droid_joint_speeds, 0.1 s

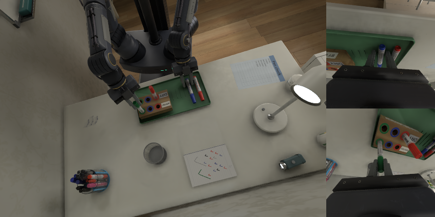R joints -63 38 -53 78 21 63 -30, 518 8 141, 27 24 -93, -64 77 1, 16. L joints 62 -12 72 134 -34 34 51, 358 215 20, 40 12 -91, -29 96 0, 29. Torso joints 277. Base. Camera 776 246 774, -35 -18 -92, -6 98 -17

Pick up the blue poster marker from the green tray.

[-0.06, -0.04, -0.02, 0.10, -0.02, -0.11, 0.00, 1.00, 0.01, 0.01, 0.02, -0.01, 0.00, 0.01, 0.01, 0.73, 0.000, 0.000, 0.000, 0.00]
